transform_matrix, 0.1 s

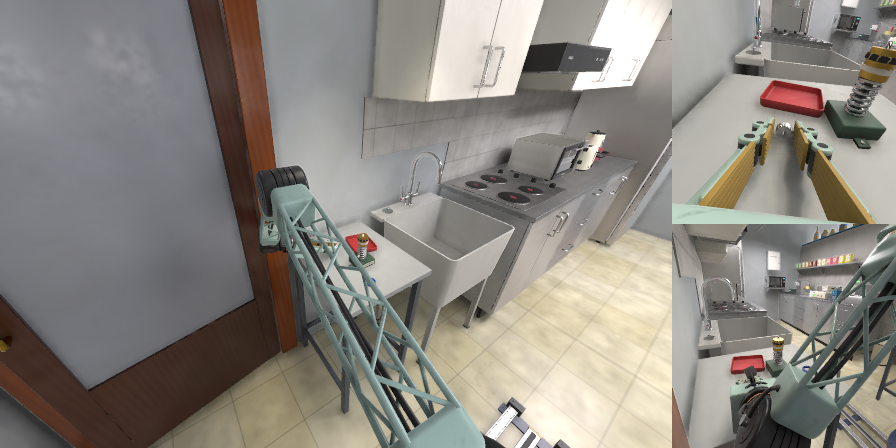R 950 -395 26, -7 -91 -41, -100 8 0, 34. Camera 56 161 780, 73 -47 -51, -54 -84 0
matrix: -0.036 -0.997 -0.074 0.950 -0.404 0.082 -0.911 -0.395 0.914 -0.003 -0.405 0.026; gripper: 0.034

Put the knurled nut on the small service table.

matrix: -0.039 -0.996 -0.082 0.949 -0.404 0.091 -0.910 -0.397 0.914 -0.003 -0.406 0.025; gripper: 0.022
